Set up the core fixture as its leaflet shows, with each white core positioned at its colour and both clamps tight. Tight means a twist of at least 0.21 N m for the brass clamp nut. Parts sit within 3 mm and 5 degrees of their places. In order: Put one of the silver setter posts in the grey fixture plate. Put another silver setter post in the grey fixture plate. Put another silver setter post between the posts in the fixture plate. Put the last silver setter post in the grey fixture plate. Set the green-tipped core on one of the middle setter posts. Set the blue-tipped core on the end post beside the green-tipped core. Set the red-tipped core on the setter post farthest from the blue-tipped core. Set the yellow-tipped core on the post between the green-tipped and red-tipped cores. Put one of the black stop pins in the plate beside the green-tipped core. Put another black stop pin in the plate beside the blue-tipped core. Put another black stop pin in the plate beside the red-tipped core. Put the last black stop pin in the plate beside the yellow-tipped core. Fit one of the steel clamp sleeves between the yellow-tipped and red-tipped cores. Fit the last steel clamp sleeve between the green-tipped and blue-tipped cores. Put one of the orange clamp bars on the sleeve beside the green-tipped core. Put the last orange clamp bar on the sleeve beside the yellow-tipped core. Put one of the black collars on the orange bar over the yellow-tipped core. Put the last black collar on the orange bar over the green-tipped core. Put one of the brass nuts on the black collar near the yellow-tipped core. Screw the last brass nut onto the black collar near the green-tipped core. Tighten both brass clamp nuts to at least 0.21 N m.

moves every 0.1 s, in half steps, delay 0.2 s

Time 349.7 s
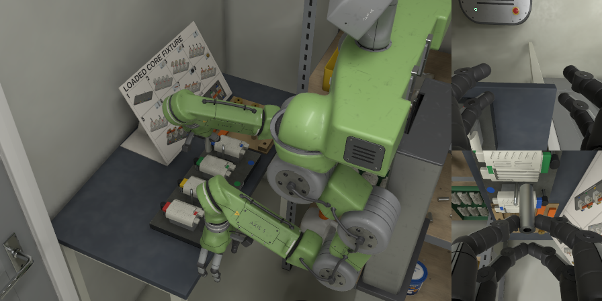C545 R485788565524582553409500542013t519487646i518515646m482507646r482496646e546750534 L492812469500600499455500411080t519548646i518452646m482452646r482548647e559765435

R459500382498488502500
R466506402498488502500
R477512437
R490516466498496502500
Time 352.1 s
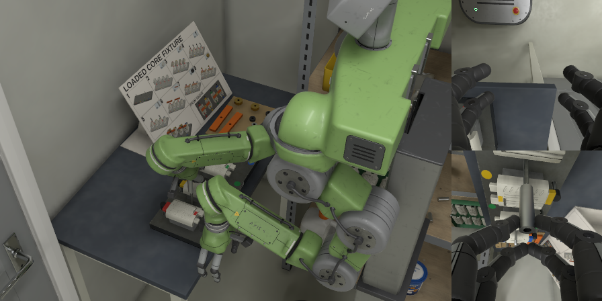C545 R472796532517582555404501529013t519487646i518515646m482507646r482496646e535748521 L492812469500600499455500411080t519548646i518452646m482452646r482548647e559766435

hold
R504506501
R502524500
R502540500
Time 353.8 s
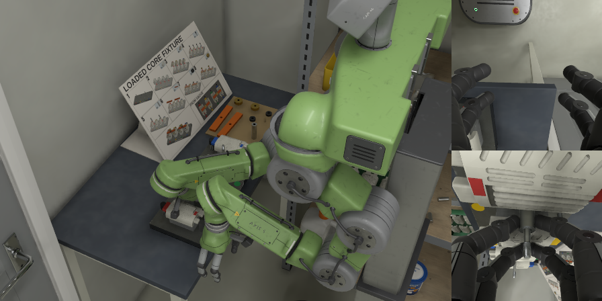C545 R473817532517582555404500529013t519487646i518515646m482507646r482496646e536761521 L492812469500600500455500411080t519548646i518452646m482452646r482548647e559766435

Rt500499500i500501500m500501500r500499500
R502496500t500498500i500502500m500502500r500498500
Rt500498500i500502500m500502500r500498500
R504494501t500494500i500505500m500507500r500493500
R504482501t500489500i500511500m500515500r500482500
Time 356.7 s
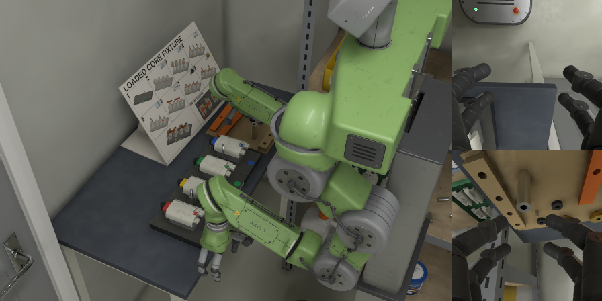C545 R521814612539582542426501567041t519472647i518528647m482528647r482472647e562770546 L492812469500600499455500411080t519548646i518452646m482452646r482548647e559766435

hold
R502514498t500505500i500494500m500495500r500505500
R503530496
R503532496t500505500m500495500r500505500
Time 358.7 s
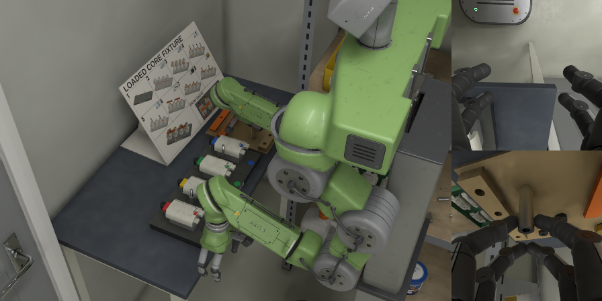C545 R522821612538582542426500567015t519484647i518515647m482506647r482493647e564773545 L492812469500600499455500411080t519548646i518452646m482452646r482548647e559766435

Rt500510496i500486494
Rr500511495
hold
R500490500
R500480500
R502474498
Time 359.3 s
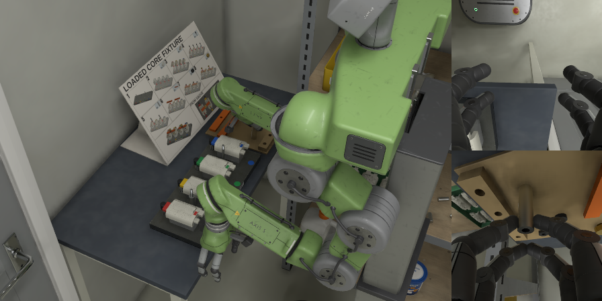C545 R522821612538582542426500567012t519485646i518514647m482506646r482494646e564773545 L492812469500600499455500411080t519548646i518452646m482452646r482548647e559766435

R502472498
R502466498
R500456498
R500436498
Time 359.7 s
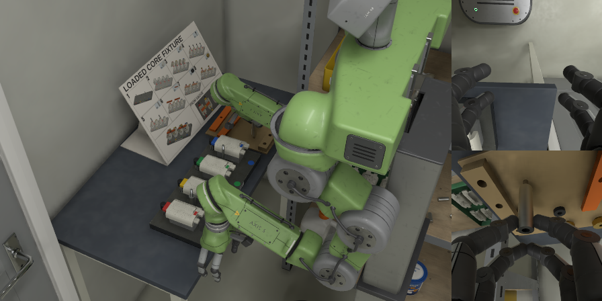C545 R522816612538582543426500567012t519485646i518514647m482506646r482494646e564771545 L492812469500600499455500411080t519548646i518452646m482452646r482548647e559766435

R497416493
R484412475500496500500
R469424451500490498500
R449446425500486498500
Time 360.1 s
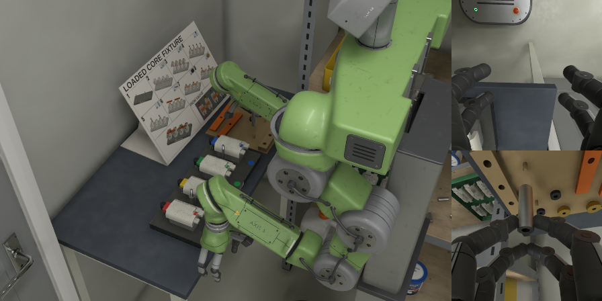C545 R522804612538582543425500567012t519485646i518514647m482506646r482494646e563767545 L492812469500600499455500411080t519548646i518452646m482452646r482548647e559766435

R434468406500482500500
R428482397500480500500
R428486397500480500500
R436490407498482500500
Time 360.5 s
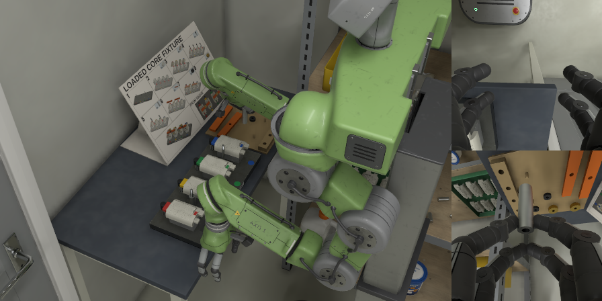C545 R512792598533582547419499559012t519485646i518514647m482506646r482494646e560760542 L492812469500600499455500411080t519548646i518452646m482452646r482548647e559766435

R446494419498484500500
R464504444498490500500
R481512470500494500500
R494510489
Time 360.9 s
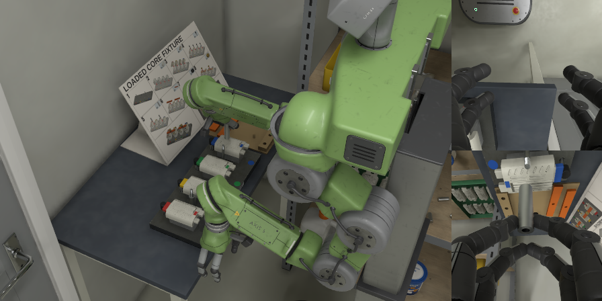C545 R498790578527582551412500548012t519485646i518514647m482506646r482494646e555756538 L492812469500600499455500411080t519548646i518452646m482452646r482548647e559766435

hold
hold
R502500498
R502500498
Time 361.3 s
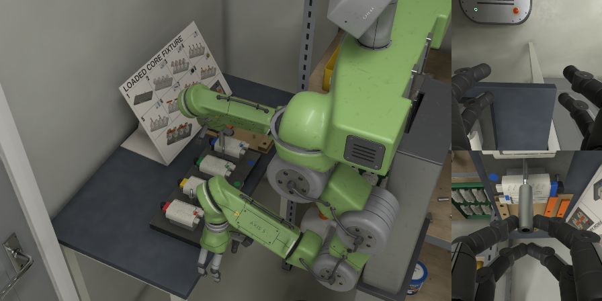C545 R495792575526581552411500545012t519485646i518514647m482506646r482494646e554756537 L492812469500600499455500411080t519548646i518452646m482452646r482548647e559766435

R504502503498500502500
R505504505
R505506507
R505508507e504500501
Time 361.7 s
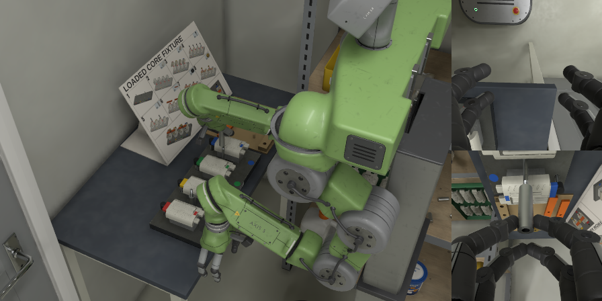C545 R495792575526582551411500545012t519485646i518514647m482506646r482494646e554757537 L492812469500600499455500411080t519548646i518452646m482452646r482548647e559766435

R505506507e506498501
R507506505e506500501
R506506503e504502501
R502506500e502500500
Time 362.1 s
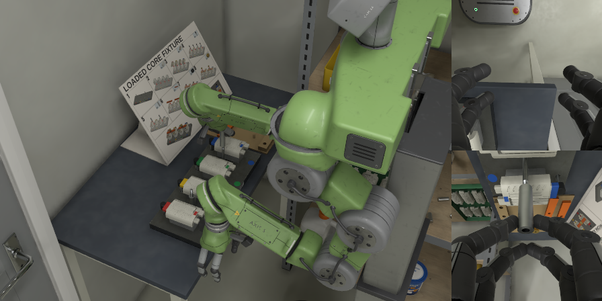C545 R496794576526582551411500545012t519485646i518514647m482506646r482494646e555757537 L492812469500600499455500411080t519548646i518452646m482452646r482548647e559765435

R500506498e502496498 Le500502500
R501506496e502498498
R503504496t500510496i501487495e502500498
Re502500500
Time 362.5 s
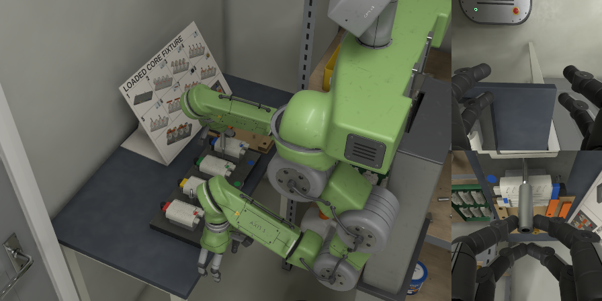C545 R496795577526582551411500545012t519485646i518514647m482506646r482494646e555757537 L492812469500600499455500411080t519548646i518452646m482452646r482548647e559765435

hold
R502498500
hold
hold
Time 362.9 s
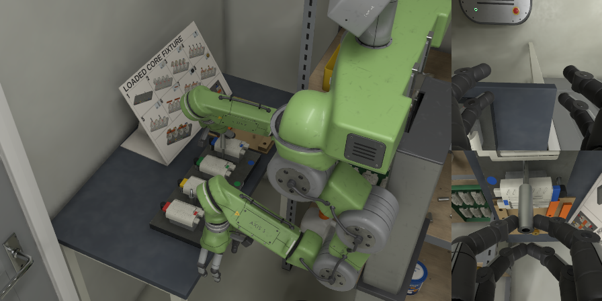C545 R496796576526582551411500545012t519485646i518514647m482506646r482494646e556757537 L492812469500600499455500411080t519548646i518452646m482452646r482548647e559766435

R502516498
R502534498
R500548498
R500552500
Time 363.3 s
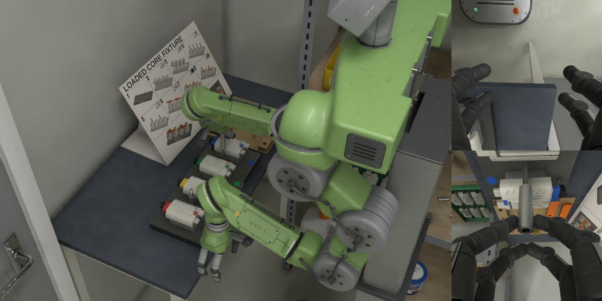C545 R496797576526582551411500545012t519485646i518514647m482506646r482494646e556758537 L492812469500600499455500411080t519548646i518452646m482452646r482548647e559766435

R502554500
R502554500
R502550498
R502540498
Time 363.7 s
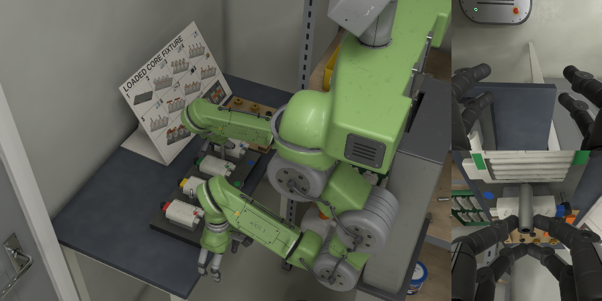C545 R496808576526582551411500546012t519485646i518514647m482506646r482494646e556764537 L492812469500600499455500411080t519548646i518452646m482452646r482548647e559766435

R502522498
hold
hold
Rt500508497i501490496m500491496r500509496
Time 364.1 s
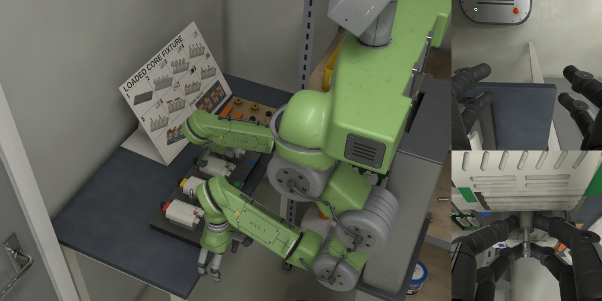C545 R496817576526582551411500546012t519485646i518514647m482506646r482494646e556768537 L492812469500600499455500411080t519548646i518452646m482452646r482548647e559766435

Rt500503499i500496499m500497499r500503499
Rt500499500i500501500m500501500r500499500
Ri500501500m500501500r500499500
R502496500t500498500i500502500m500502500r500498500
R502494500t500498500i500502500m500502500r500498500
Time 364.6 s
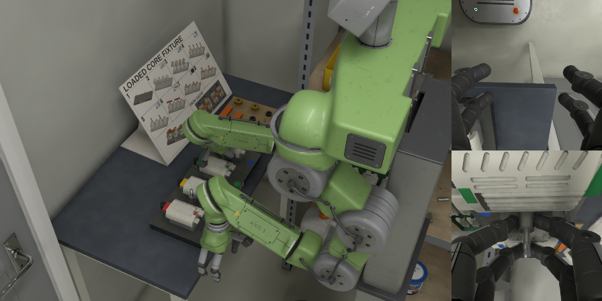C545 R496817576526582551411500545014t519484646i518515647m482507646r482493646e556768537 L492812469500600499455500411080t519548646i518452646m482452646r482548647e559766435

R502480498t500494500i500505500m500507500r500493500
R502462498t500489500i500510499m500516500r500484500
R500448500m500517500r500484500
R501444504t500496500r500488501
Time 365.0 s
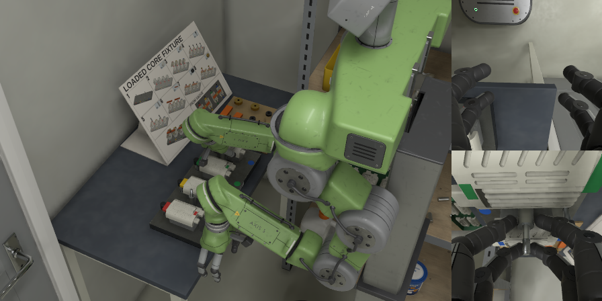C545 R496816576526582551411500545019t519482647i518517647m482509646r482491646e556768537 L492812469500600499455500411080t519548646i518452646m482452646r482548647e559766435

R506462523493502503500i500503500
R509484547486502508500r500497500e505490517 Le500502500
R513508580477502512500
R517522605471504515500
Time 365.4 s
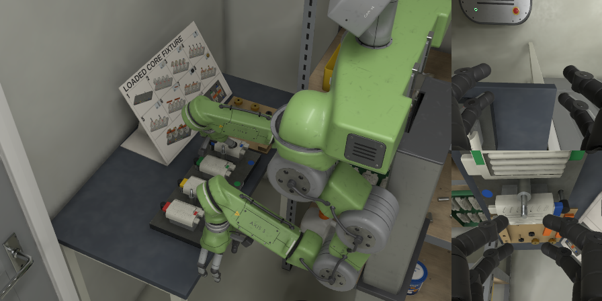C545 R496805578525583549411500545037t519473647i518526646m482526646r482475647e556764538 L492812469500600499455500411080t519548646i518452646m482452646r482548647e559766435

R520532622466504518500
R519534628466504520500
R519536628465504522500
R519538624467504522500
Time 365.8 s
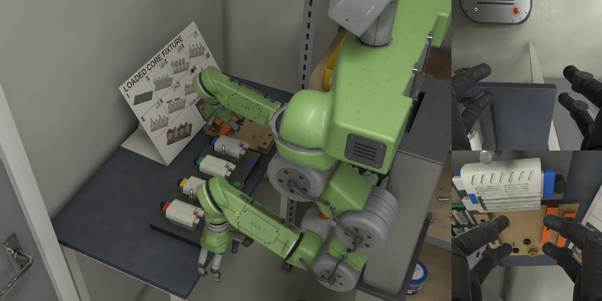C545 R498808594519592534412501548037t519473647i518526646m482526646r482474646e556765546 L492812469500600500455500411080t519548646i518452646m482452646r482548647e559766435

R520546612472504519500
R515554590477502516500
R510554553488502512500
R505546519497500506500
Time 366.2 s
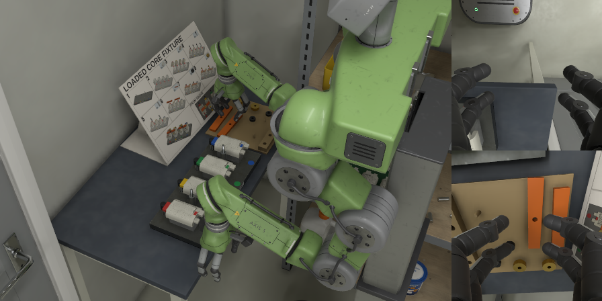C545 R501817620506599509414501550037t519473647i518526646m482526646r482473646e552764564 L492812469500600500455500411080t519548646i518452646m482452646r482548647e559766435

R502526498
hold
hold
hold
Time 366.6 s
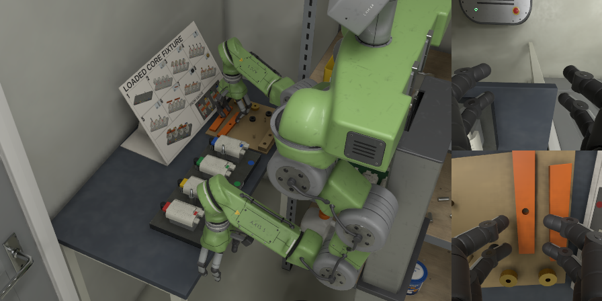C545 R503828630500600499414501551037t519473647i518526646m482526646r482473646e552764570 L492812469500600499455500411080t519548646i518452646m482452646r482548647e559766435

hold
hold
R500500500
R500500498
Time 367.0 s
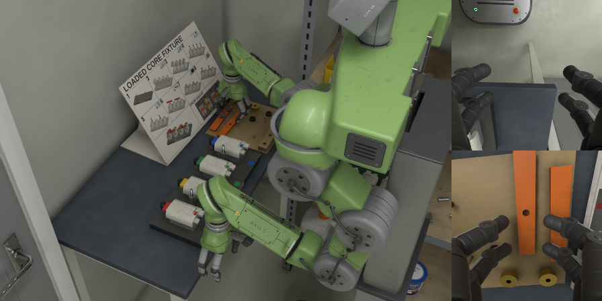C545 R503828629500600500414500551037t519473647i518526646m482526646r482473646e552764570 L492812469500600499455500411080t519548646i518452646m482452646r482548647e559766435

hold
hold
R500498498
hold
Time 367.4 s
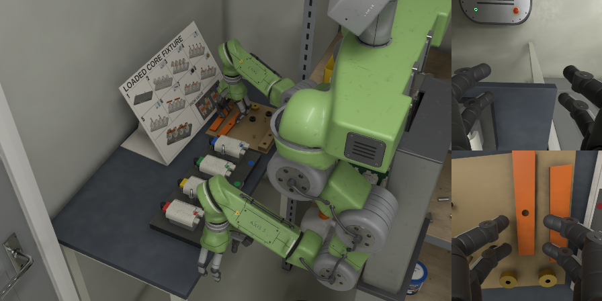C545 R503828630500600500414500551037t519473647i518526646m482526646r482473646e552764570 L492812469500600499455500411080t519548646i518452646m482452646r482548647e559766435

R502506498t500505500i500496500m500496500r500504500
R505522497
R505528497t500505500i500495500m500496500r500504500
R503524496t500505500i500496500m500496500r500504500
R502514498t500505500i500496500m500496500r500504500
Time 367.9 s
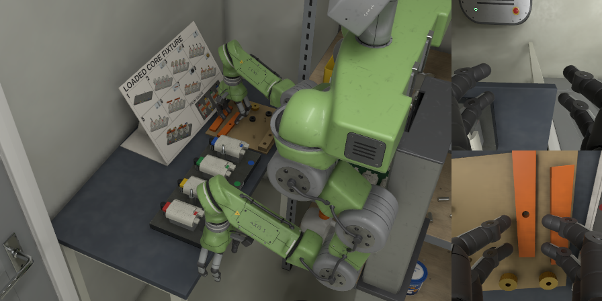C545 R503829629500600500414500551033t519476647i518525646m482525646r482475646e552765570 L492812469500600499455500411080t519548646i518452646m482452646r482548647e559766435

R500506498t500505500i500496500m500496500r500504500
R502502498t500505500i500496500m500496500r500504500
Rt500500499i500501500m500496500r500504500
Rt500501500i500499500m500500501r500501500
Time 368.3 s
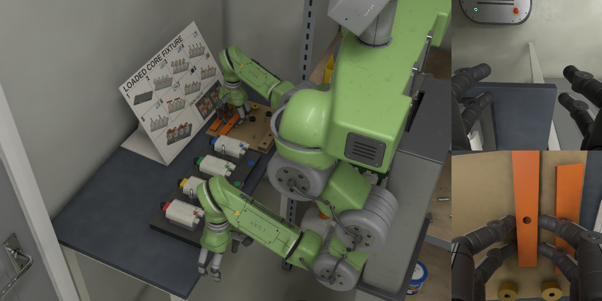C545 R503834629500600500414500551022t519482647i518520647m482520646r482480646e552766570 L492812469500600499455500411080t519548646i518452646m482452646r482548647e559766435

Rt500510496i500485495m500487495r500513495
Rt500520492i500473488m500475489r500525489
Rt500526487i500465481m500466481r500534481
R502490498m500467482r500533482
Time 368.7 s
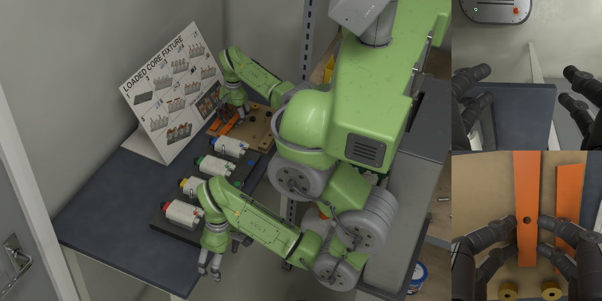C545 R503834629500600500414500551020t519483647i518519647m482519647r482482646e552766570 L492812469500600499455500411080t519548646i518452646m482452646r482548647e559766435

R500472498i500466482r500532483
R499442496t500524488
R500410488
R499402463
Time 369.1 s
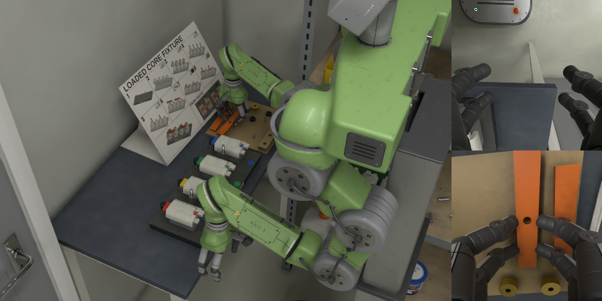C545 R503830629500600500414500551018t519484646i518518646m482517646r482484646e552766569 L492812469500600499455500411080t519548646i518452646m482452646r482548647e559766435

R493412429498496500500
R489432398498494500500
R485448377498494500500
R482458368498494498500
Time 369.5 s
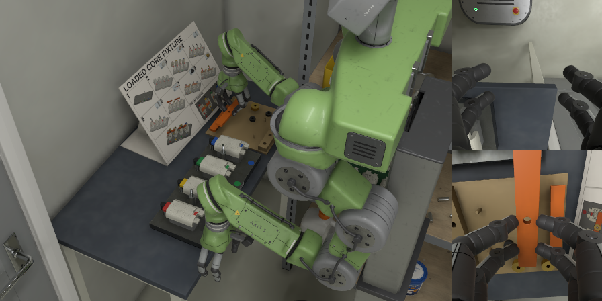C545 R502812619499600501413499549018t519484646i518518646m482517646r482484646e554763565 L492812469500600499455500411080t519548646i518452646m482452646r482548647e559766435

R483460366498492498500
R485468375498492498500
R488480390496494499500
R491498421496496499500
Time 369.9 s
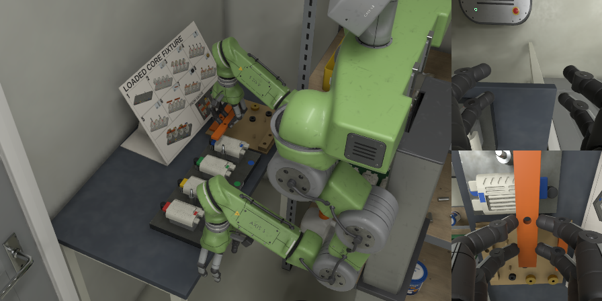C545 R499804596499600501411499546018t519484646i518518646m482517646r482484646e558764551 L492812469500600499455500411080t519548646i518452646m482452646r482548647e559766435

R496520457
R499526482
hold
hold
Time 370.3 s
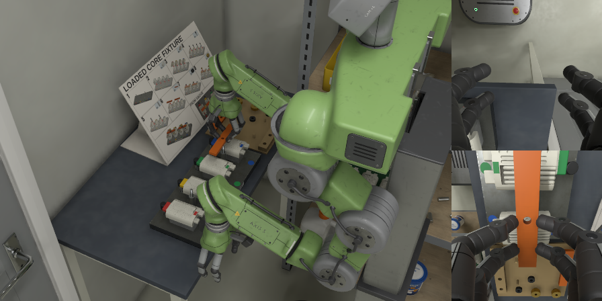C545 R497804579500600501410500543018t519484646i518518646m482517646r482484646e561765545 L492812469500600499455500411080t519548646i518452646m482452646r482548647e559766435

hold
hold
hold
R502500498
R502504498500496500500
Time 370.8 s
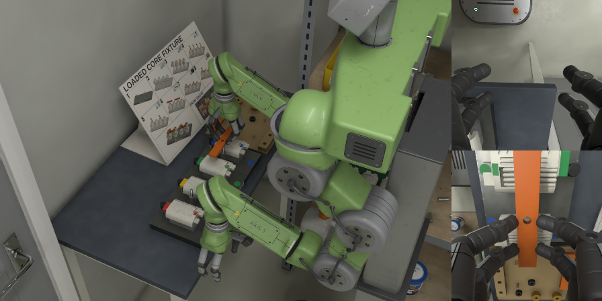C545 R497805579500600500410500543018t519484646i518518646m482517646r482484646e562766545 L492812469500600499455500411080t519548646i518452646m482452646r482548647e559766435

R502508498
R502510498500496500500
R502508498
R502508498
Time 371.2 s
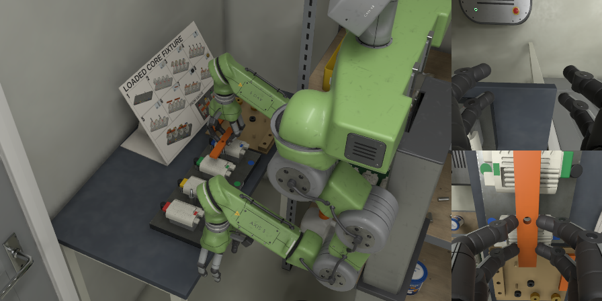C545 R497806578500600500409500541018t519484646i518518646m482517646r482484646e562766544 L492812469500600499455500411080t519548646i518452646m482452646r482548647e559766435

R502510498
R502510498
R502508498
R502510498
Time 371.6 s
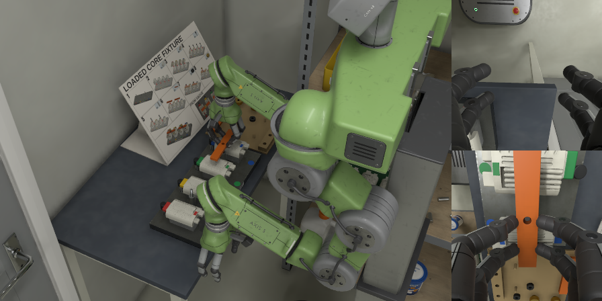C545 R497808578500600500408500540018t519484646i518518646m482517646r482484646e562768544 L492812469500600499455500411080t519548646i518452646m482452646r482548647e559766435

R502510500
R500508500
R500508500
R502510498
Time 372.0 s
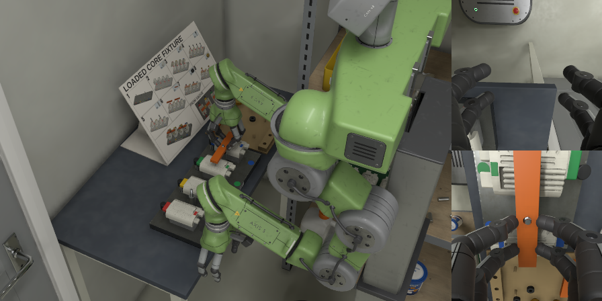C545 R497811578500600500408500540018t519484646i518518646m482517646r482484646e563769544 L492812469500600499455500411080t519548646i518452646m482452646r482548647e559766435

R502510498
R502510498
R502508498
R502510498
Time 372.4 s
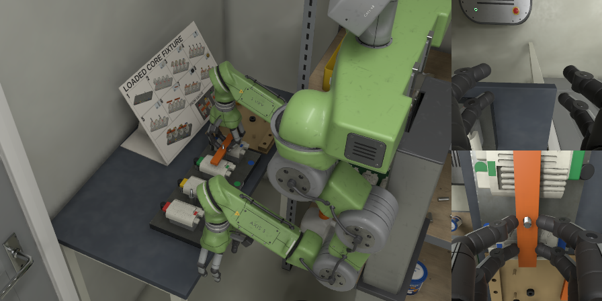C545 R497813578500600500409500540018t519484646i518518646m482517646r482484646e563770544 L492812469500600499455500411080t519548646i518452646m482452646r482548647e559766435

R502510500
hold
hold
hold
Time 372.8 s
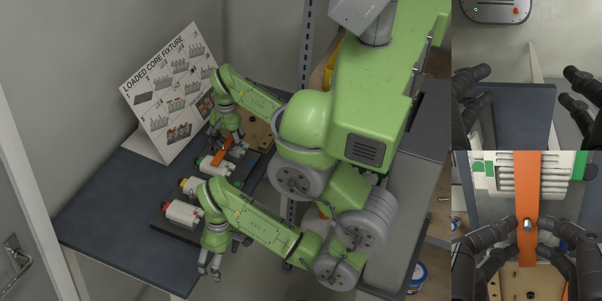C545 R497815578500600500408500540017t519484646i518518646m482517646r482484645e563771544 L492812469500600499455500411080t519548646i518452646m482452646r482548647e559766435

Rt500518492i500474488m500474488r500525488
R502502498t500506498i500490497m500491497r500509497
Rt500499500i500501500m500501500r500499500
Rt500499500i500501500m500501500r500499500
R502500500t500498500i500501500m500501500r500499500
R500498500t500498500i500501500m500502500r500498500
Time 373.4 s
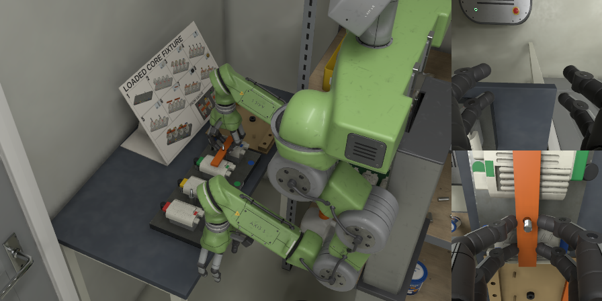C545 R497815578500600500408500540020t519483646i518519646m482518646r482482646e563771544 L492812469500600499455500411080t519548646i518452646m482452646r482548647e559766435

R500484500t500494500i500505500m500505500r500494500
R502468500t500493500i500507500m500508500r500492500
R503462507t500494500i500505500m500505500r500494500
R502468521
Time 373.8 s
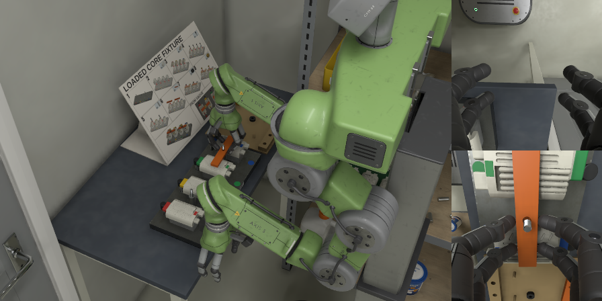C545 R497814578500600500409500540026t519480646i518521646m482521646r482479646e563770544 L492812469500600499455500411080t519548646i518452646m482452646r482548647e559766435

R499482551500502500500
R495498578
R492512604500504500500
R491516621
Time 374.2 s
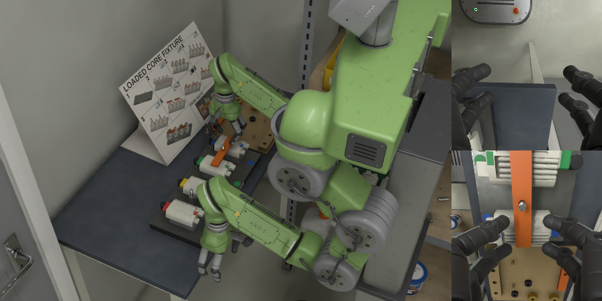C545 R497808583500600500409500541036t519474646i518526646m482526646r482474646e560767546 L492812469500600500455500411080t519548646i518452646m482452646r482548647e559766435

R492516627502504500500
R494518629
R495522621502504500500
R497530613
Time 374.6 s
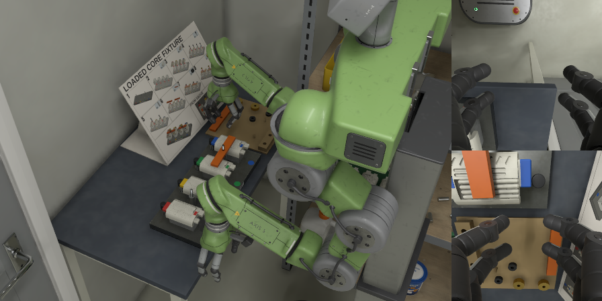C545 R495810604500600499410501543037t519474646i518526646m482526646r482474646e552765559 L492812469500600500455500411080t519548646i518452646m482452646r482548647e559766435

R496548585504502503500
R498564553
R500562522
R501546504
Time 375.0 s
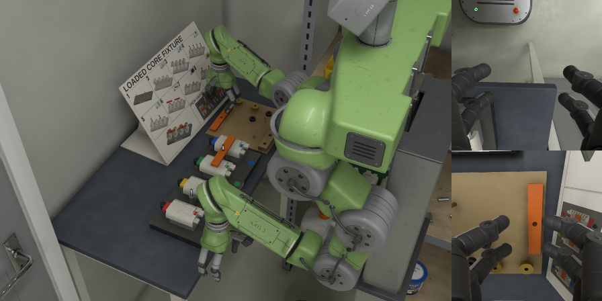C545 R493818631501600499411502545037t519474646i518526646m482526646r482474646e545760574 L492812469500600499455500411080t519548646i518452646m482452646r482548647e559766435

R501526496
hold
hold
hold
